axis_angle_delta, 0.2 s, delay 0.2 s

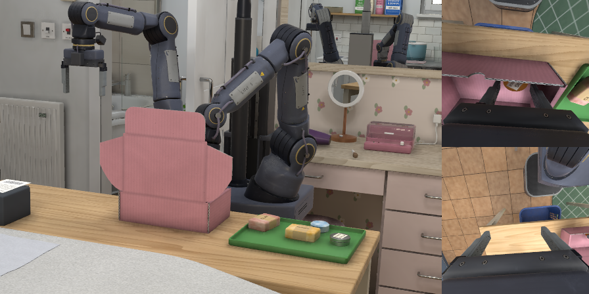R 275 -387 280, 0 0 -100, 0 100 0, 110. L 458 61 44, 26 0 -97, -1 100 0, 64. Base. Camera 2134 716 567, -92 -33 -21, -34 94 3

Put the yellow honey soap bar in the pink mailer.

right position: -0.1 0.0 0.0
left position: 0.8 0.7 6.4; rotation: 0.00 0.01 -1.00 9.4
base: 0.0 0.0 0.0
